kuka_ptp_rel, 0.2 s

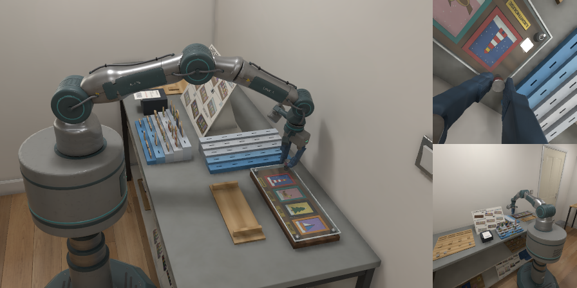R joints 4 67 50 7 68 -43, 751 -17 56, -9 13 -99, -58 80 16, 24. Torso joints 194. Base. Camera 278 -1373 974, 14 84 -52, 99 -14 3

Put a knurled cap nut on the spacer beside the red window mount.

PTP_REL {A1 0.02, A2 0.35, A3 -0.06, A4 0.01, A5 -0.29, A6 -0.06}
GRIP(19.9)
